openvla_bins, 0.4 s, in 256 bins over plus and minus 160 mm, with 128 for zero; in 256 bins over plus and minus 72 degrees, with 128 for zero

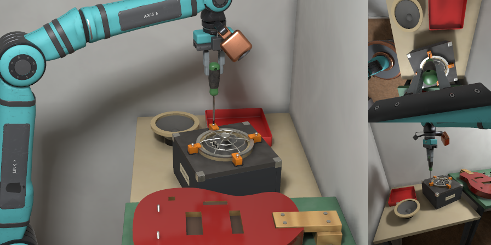R 86 -154 1790, 2 88 47, 97 -13 21, 31. Base. Camera 1814, -2 -88 -47

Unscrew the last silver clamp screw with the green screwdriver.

128 128 127 126 54 88 0 128 128 128
